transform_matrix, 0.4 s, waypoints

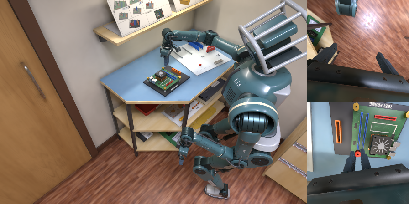R 536 -271 922, 0 0 -100, 12 99 0, 16. L 290 229 670, 0 0 -100, 0 100 0, 110. Base. Camera 274 792 1697, 22 -65 -73, -95 -31 -2
right matrix: -0.993 0.118 -0.004 0.536 0.118 0.993 0.003 -0.271 0.004 0.002 -1.000 0.922; gripper: 0.016
left matrix: -1.000 0.000 0.000 0.290 0.000 1.000 0.001 0.229 0.000 0.001 -1.000 0.670; gripper: 0.110
base: 0.000 0.000 0.000

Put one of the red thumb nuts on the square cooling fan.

right matrix: -0.983 -0.181 -0.002 0.565 -0.181 0.983 0.002 -0.233 0.002 0.002 -1.000 0.922; gripper: 0.009
left matrix: -1.000 0.000 0.000 0.290 0.000 1.000 0.000 0.229 0.000 0.000 -1.000 0.670
